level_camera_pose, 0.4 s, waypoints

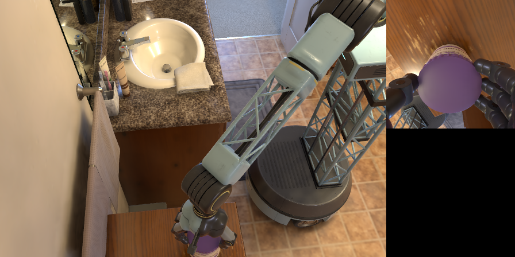R 22 955 337, -1 100 -2, -92 0 39, 88, tips 0 -58 176, 30 41 178, 0 53 179, -30 48 178. Camera 1177, -1 81 59, 100 1 0
R506739334499600498408500539088t500500500i500500500m500500500r500500500

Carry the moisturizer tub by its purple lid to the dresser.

R506740335500600499408500540073t500532496i500484497m500484499r500482498
